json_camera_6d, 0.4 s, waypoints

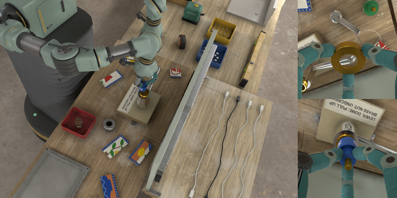R -23 -71 1213, -10 51 85, 56 -68 47, 17, tips 0 -15 146, 15 8 146, -15 9 146. L 5 -239 1317, -9 52 85, 35 -78 51, 43, tips 0 31 146, 25 -13 146, -27 -13 145. Base. Camera 1201, 9 -52 -85
{"right": {"position": [-0.023, -0.071, 1.213], "rotation": [-0.822, -0.526, 0.220, 0.561, -0.678, 0.475], "gripper": 0.017, "thumb": [0.000, -0.015, 0.146], "index": [0.015, 0.008, 0.146], "middle": [-0.015, 0.009, 0.146]}, "left": {"position": [0.005, -0.239, 1.317], "rotation": [-0.931, -0.346, 0.113, 0.353, -0.782, 0.514], "gripper": 0.043, "thumb": [0.000, 0.031, 0.146], "index": [0.025, -0.013, 0.146], "middle": [-0.027, -0.013, 0.145]}, "base": [0.000, 0.000, 0.000]}

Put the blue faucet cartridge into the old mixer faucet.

{"right": {"position": [-0.013, -0.062, 1.222], "rotation": [-0.823, -0.520, 0.228, 0.560, -0.679, 0.475], "gripper": 0.002, "thumb": [0.000, 0.008, 0.132], "index": [-0.015, -0.008, 0.124], "middle": [0.014, -0.009, 0.124]}, "left": {"position": [0.004, -0.239, 1.316], "rotation": [-0.931, -0.346, 0.113, 0.353, -0.782, 0.514], "gripper": 0.028, "thumb": [0.000, 0.003, 0.135], "index": [-0.001, 0.006, 0.130], "middle": [-0.001, 0.007, 0.130]}, "base": [0.000, 0.000, 0.000]}
